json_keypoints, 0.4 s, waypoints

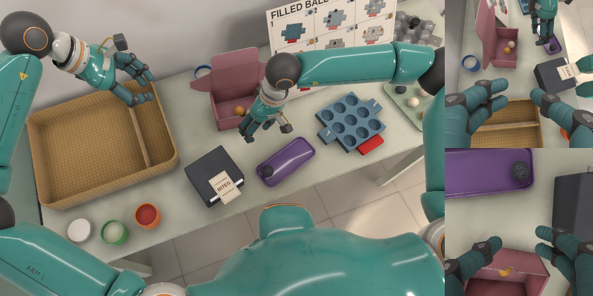R 424 -31 108, -3 17 -98, -36 92 17, 39, tips 0 -29 145, 12 27 147, -12 27 146. L 482 206 310, 2 -57 -82, -100 -2 -1, 25, tips 0 22 145, 12 -20 146, -12 -20 146. Base. Camera 62 112 885, 40 -5 -92, -22 -97 -4
{"right": {"points": [427.2, -51.9, 226.1, 434.3, -58.4, 103.0, 413.1, -4.5, 112.9], "thumb": [0.0, -28.6, 145.3], "index": [11.5, 27.4, 146.6], "middle": [-11.5, 27.1, 146.4]}, "left": {"points": [480.1, 274.4, 408.4, 459.6, 205.7, 309.5, 504.9, 206.7, 309.8], "thumb": [0.0, 22.0, 145.0], "index": [11.5, -20.5, 146.1], "middle": [-11.5, -20.5, 146.1]}, "base": [0.0, 0.0, 0.000]}

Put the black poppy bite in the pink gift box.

{"right": {"points": [344.5, -80.0, 212.4, 345.8, -73.9, 89.0, 327.8, -20.2, 105.6], "thumb": [0.0, -28.2, 145.2], "index": [11.5, 27.5, 146.6], "middle": [-11.5, 27.2, 146.3]}, "left": {"points": [479.9, 274.4, 408.8, 459.2, 205.7, 309.9, 505.1, 206.8, 310.3], "thumb": [0.0, 22.2, 145.0], "index": [11.5, -20.8, 146.2], "middle": [-11.5, -20.8, 146.2]}}
